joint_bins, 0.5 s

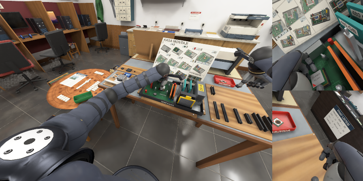R joints 98 24 -95 42 -119 84 -106, 747 -343 921, 0 1 -100, 56 -83 0, 25, tips 17 19 106, 16 75 108, 6 44 74, -10 40 66, -21 39 60. L joints 63 18 -52 85 30 -89 47, 658 82 830, 0 0 -100, -100 -2 0, 20, tips 17 -22 107, 17 -69 108, 7 -44 64, -10 -42 57, -22 -41 53. Torso joints 545. Base. Camera 125 36 1263, 66 32 -68, 44 -90 0

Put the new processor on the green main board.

128 128 128 128 128 128 128 67 128 128 128 128 128 128 128 128 128 128 128 128 128 128 128 125 129 127 129 129 132 125 12 128 128 128 128 128 128 128 128 128 128 128 128 128 128 128 128 128 128 128
